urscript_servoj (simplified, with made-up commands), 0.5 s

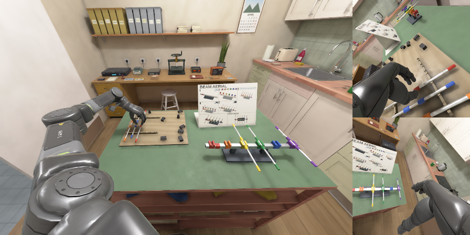R joints 130 28 -72 81 -92 109 -128, 444 -130 520, 0 0 -100, 100 0 0, 96, tips 15 -12 123, 21 106 124, 4 106 125, -13 107 122, -28 104 102. L joints 56 81 -60 52 126 -78 -87, 386 622 62, 0 0 -100, -63 77 0, 20, tips 15 -29 125, 24 -64 125, 6 -64 125, -10 -40 67, -22 -39 60. Torso joints 311. Base. Head 38 36. Camera 74 57 556, 62 50 -61, 62 -79 -2
right: servoj([2.2750, 0.4956, -1.2530, 1.4126, -1.5983, 1.9016, -2.2258])
right: rq_move(0)
right: set_thumb([0.015, -0.012, 0.123])
right: set_index([0.021, 0.106, 0.124])
right: set_middle([0.004, 0.106, 0.125])
right: set_ring([-0.013, 0.107, 0.122])
right: set_little([-0.028, 0.104, 0.102])
left: servoj([0.9807, 1.4095, -1.0524, 0.9131, 2.2030, -1.3663, -1.5165])
left: rq_move(201)
left: set_thumb([0.015, -0.029, 0.125])
left: set_index([0.024, -0.064, 0.125])
left: set_middle([0.006, -0.064, 0.125])
left: set_ring([-0.010, -0.040, 0.067])
left: set_little([-0.022, -0.039, 0.060])
set_torso([0.311])
set_base([0.000, 0.000, 0.0000])
set_head([0.6654, 0.6295])

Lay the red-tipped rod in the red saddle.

left: servoj([0.9132, 1.3872, -1.0582, 0.8885, 2.2527, -1.3149, -1.5752])
left: rq_move(200)
left: set_little([-0.021, -0.039, 0.060])
set_base([0.000, 0.000, 0.0001])
